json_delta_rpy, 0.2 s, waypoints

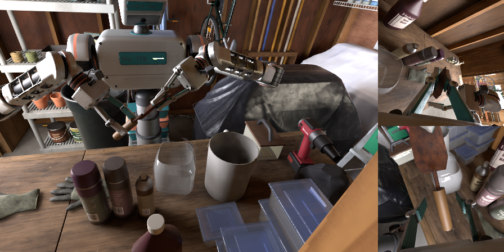R 478 -72 222, 27 67 -69, 93 -37 0, 75. L 530 36 324, 52 -76 -39, -28 -58 76, 12. Camera 1094 -1 642, -79 19 -58, 20 98 5

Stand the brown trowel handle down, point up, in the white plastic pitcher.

{"right": {"position": {"x": -11.5, "y": -36.8, "z": 30.3}, "rotation": {"roll": -0.3, "pitch": 0.3, "yaw": -0.2}}, "left": {"position": {"x": 3.0, "y": 7.9, "z": 5.9}, "rotation": {"roll": -0.3, "pitch": 0.0, "yaw": 0.0}, "grip": 0.00}}
